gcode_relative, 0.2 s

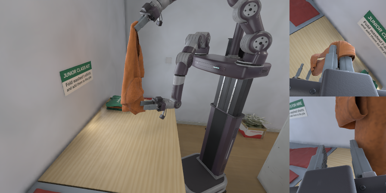R 584 5 267, 99 3 11, 3 -100 0, 44. L 605 -60 679, 74 4 -67, 20 -97 16, 7. Base. Camera 857 680 647, -35 -85 -40, -93 37 2

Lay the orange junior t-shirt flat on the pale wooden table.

T1 G91 G1 X12.4 Y-0.8 Z1.4 A-0.1 B-1.4 C-0.1 S44.3
T2 G91 G1 X-0.4 Y-0.1 Z1.3 A0.0 B0.0 C0.0 S7.7
